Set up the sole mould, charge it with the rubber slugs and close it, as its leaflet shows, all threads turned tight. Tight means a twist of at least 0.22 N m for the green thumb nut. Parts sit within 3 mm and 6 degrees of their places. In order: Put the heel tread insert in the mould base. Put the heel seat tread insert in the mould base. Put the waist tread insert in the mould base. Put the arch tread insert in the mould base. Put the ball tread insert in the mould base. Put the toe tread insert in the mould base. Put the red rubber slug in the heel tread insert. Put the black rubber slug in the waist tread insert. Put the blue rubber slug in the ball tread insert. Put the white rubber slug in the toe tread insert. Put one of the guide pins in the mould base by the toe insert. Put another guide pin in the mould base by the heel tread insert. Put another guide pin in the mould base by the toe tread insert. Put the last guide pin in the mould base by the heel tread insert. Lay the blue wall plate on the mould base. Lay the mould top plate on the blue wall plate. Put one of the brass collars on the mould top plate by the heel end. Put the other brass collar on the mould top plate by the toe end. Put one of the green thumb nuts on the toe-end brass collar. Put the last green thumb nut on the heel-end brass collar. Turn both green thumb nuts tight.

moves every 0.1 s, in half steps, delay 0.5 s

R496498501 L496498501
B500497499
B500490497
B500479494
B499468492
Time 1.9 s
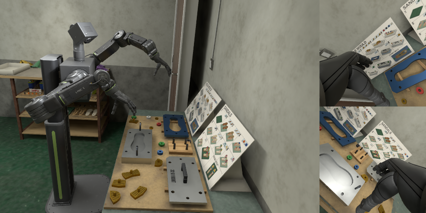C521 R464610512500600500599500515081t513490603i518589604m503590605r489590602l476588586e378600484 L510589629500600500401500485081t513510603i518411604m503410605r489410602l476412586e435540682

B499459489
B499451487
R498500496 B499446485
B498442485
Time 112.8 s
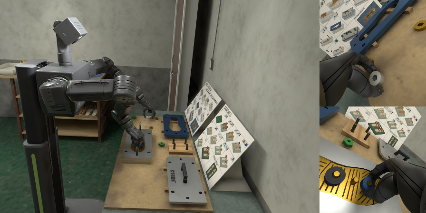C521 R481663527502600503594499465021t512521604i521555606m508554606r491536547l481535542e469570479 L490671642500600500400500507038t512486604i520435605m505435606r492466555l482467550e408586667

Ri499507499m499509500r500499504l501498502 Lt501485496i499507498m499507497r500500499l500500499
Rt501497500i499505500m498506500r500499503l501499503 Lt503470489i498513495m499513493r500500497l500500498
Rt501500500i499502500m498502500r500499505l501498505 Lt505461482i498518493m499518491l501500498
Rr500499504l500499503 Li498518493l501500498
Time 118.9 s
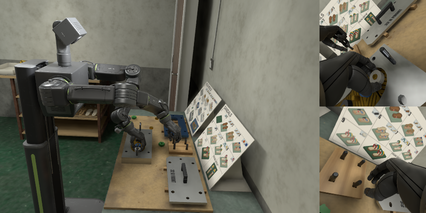C521 R529654531498600500594501466017t512525604i520554605m505554605r492534556l482533550e470578481 L482664520503600498400503506020t512478604i521444605m504447604r492464547l482465543e467581586

Lm499499500
Lt500501500i500498500m499498500
L496500500t500501500i500498500m500498500
Lt500504500i500495500m500494500r500501501l500500501
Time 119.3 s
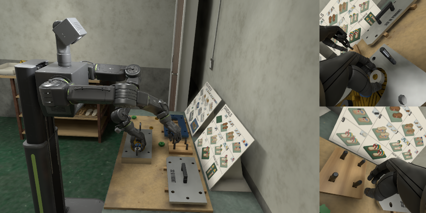C521 R529655531498600500594502466017t512525604i520554605m505554605r492534556l482533550e470578481 L482663520502600499400502507020t512478604i520444605m504447605r492464547l482465543e467581586

Lt500505500i499494500m501493500r500500503l501502502
Lt500503500i499496500m502494500r500501503l500501504
Lt500501500i499499500m502496500r500502504l500501503
Lr500502505
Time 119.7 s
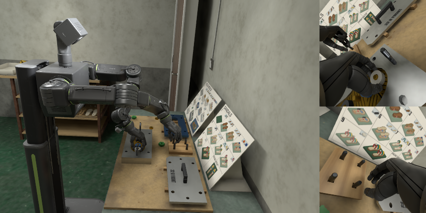C521 R529654531498600500594502466017t512525604i520554605m505554605r492534556l482533550e470578481 L482663520502600499400502507025t513481604i521442606m503445605r492464547l482465543e467580586

Lt500499500r500501504l500500503
Lr500500503
hold
Lr500500501l500500501
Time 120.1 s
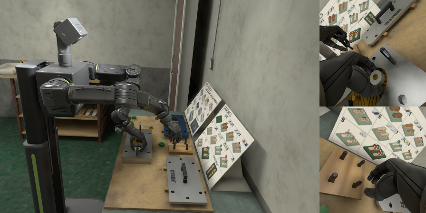C521 R529654531498600500594502466017t512525604i520554605m505554605r492534556l482533550e470578481 L482663520502600499400502507035t512485604i520437605m504439605r492464549l482467545e467581586

Li501499500
hold
R500506506 Ll501500501
R504518518e504532518
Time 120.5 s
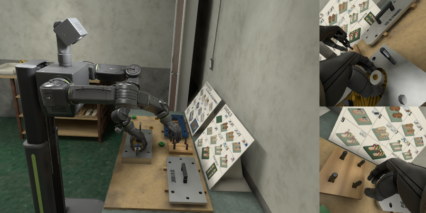C521 R529654531498600500594502466017t512525604i520554605m505554605r492534556l482533550e470578481 L482663520502600499400502507035t512485604i520437605m505437605r492466554l482467549e467581586

R505530524e502546522
R506542520e501552524 Li500499500
R502546512e500544520
R500546506e500534520
R498536502t500504500i500496500m500495500e500524516
Re500516510
R498508500t500504500m500495500
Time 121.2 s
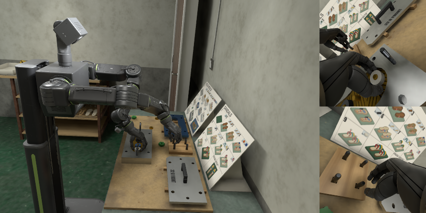C521 R530657533498600500594502466017t512525604i520554605m505554605r492534556l482533550e470581483 L482663520502600499400502507035t512484604i520437605m505437605r492466555l482467550e467580586

Rt500504500i500496500m500495500
Rt500504500i500496500m500497500 Li499499500
Rt500504500i500501500m500501500
Rt501504498i500499499m500498498
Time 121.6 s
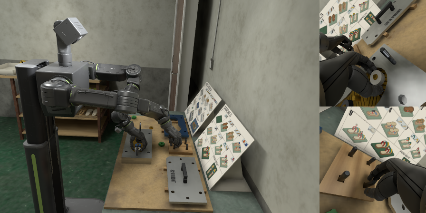C521 R531664534498600500594502466016t512525604i520553605m505553605r492534556l482533550e470587486 L482663520502600499400502507035t512484604i520437605m505437605r492466555l482467550e467580586

Rt501509496i499496498m499494497r500500498l500500498 Li500499500
Rt502513495i499492497m499491496
Rr500500497l501500498
Rm500495498l501501498 L498488504i501499500
